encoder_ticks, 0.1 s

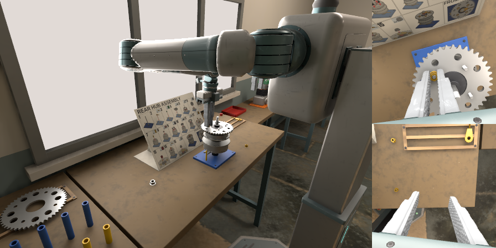R joints 98 66 -95 134 -86 89 -112, 435 -318 297, 0 1 -100, 0 -100 -1, 56. L joints 88 29 -104 132 78 -80 107, 415 87 184, 0 0 -100, 5 -100 0, 13. Torso joints 869. Base. Camera -228 752 579, 71 -58 -40, -63 -78 1
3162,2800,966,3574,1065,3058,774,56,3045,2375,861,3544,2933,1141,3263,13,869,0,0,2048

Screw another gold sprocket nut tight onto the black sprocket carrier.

3166,2799,968,3573,1070,3061,774,56,3079,2368,827,3545,2945,1174,2836,0,866,0,0,2048
